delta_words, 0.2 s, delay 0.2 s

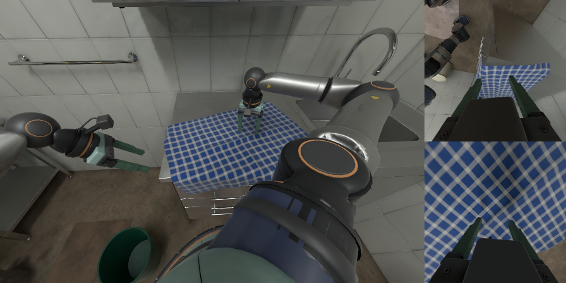R 159 432 459, 9 100 1, 90 -8 -43, 62. L -223 374 257, 49 83 27, -49 0 87, 63. Head -48 48. Camera 1394, 0 74 67, 100 0 0

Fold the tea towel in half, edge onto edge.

R right 88 up 1 away 38 tipaway 3 cw 14 tipright 1 open 3 L right 20 down 16 away 22 tipnear 1 cw 2 tipleft 3
